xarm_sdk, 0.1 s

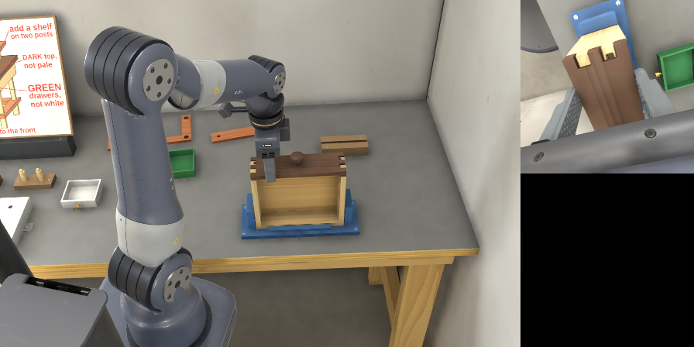R 394 -123 184, 0 -1 -100, 97 26 0, 59. Base. Camera -421 -369 984, 68 23 -69, 25 -97 -6
arm.set_servo_cartesian([394.0, -123.0, 184.4, 179.9, 0.6, 104.9])
arm.set_gripper_position(457)
base.move(0.0, 0.0, 0.0)

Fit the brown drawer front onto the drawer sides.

arm.set_servo_cartesian([394.5, -123.6, 182.0, 179.9, 0.0, 104.9])
arm.set_gripper_position(381)
base.move(-0.1, 0.0, 0.0)
